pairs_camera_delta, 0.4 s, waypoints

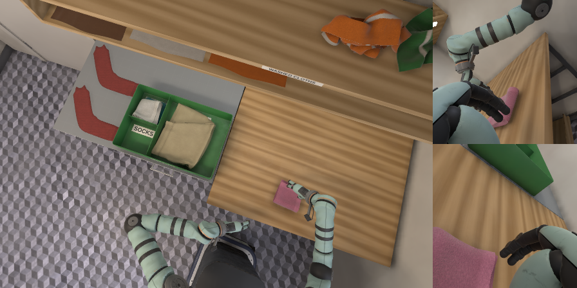R 368 225 1192, 3 23 97, -65 -74 19, 56, tips 13 5 105, 18 74 106, 3 74 105. L 110 369 1144, 37 13 92, -91 25 33, 52, tips 12 -7 105, 18 -72 105, 3 -72 105. Base. Camera 2073, 0 -21 -98

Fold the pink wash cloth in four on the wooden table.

R: position x=-7 y=+17 z=+7 rotation rx=+0.4 ry=-4.0 rz=-14.5 grip=+1 thumb thumb_x=+0 thumb_y=+0 thumb_z=+0 index index_x=+0 index_y=+0 index_z=+0 middle middle_x=+0 middle_y=+0 middle_z=+0 | L: position x=+0 y=+0 z=+0 grip=+1 thumb thumb_x=+0 thumb_y=+0 thumb_z=+0 index index_x=+0 index_y=+1 index_z=+0 middle middle_x=+0 middle_y=+1 middle_z=+0
